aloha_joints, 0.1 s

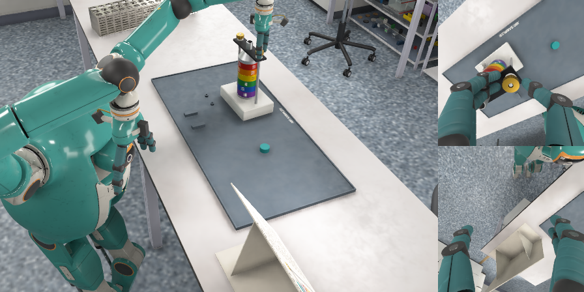R joints -13 146 62 97 -36 99 141, 319 -191 367, 0 0 -100, 1 100 0, 126, tips 0 -75 146, 12 74 147, -12 74 147. L joints 126 96 -101 69 -73 107 -85, 417 556 278, -1 1 -100, 12 -99 -1, 35, tips 0 27 145, 12 -25 146, -12 -25 146. Torso joints 473. Base. Camera 750 -881 1108, -24 72 -65, 95 32 1
[2.205, 1.675, -1.767, 1.207, -1.279, 1.865, -1.487, 0.28, 0.000, 0.027, 0.145, 0.012, -0.025, 0.146, -0.012, -0.025, 0.146, -0.220, 2.546, 1.087, 1.695, -0.626, 1.736, 2.460, 1.00, 0.000, -0.075, 0.146, 0.012, 0.074, 0.147, -0.012, 0.074, 0.147, 0.473, 0.000, 0.000, 0.000]

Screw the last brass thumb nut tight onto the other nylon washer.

[2.195, 1.674, -1.757, 1.199, -1.278, 1.865, -0.978, 0.28, 0.000, 0.027, 0.145, 0.012, -0.025, 0.146, -0.012, -0.025, 0.146, -0.221, 2.548, 1.086, 1.695, -0.626, 1.735, 2.460, 1.00, 0.000, -0.075, 0.146, 0.012, 0.074, 0.147, -0.012, 0.074, 0.147, 0.473, 0.000, 0.000, 0.000]
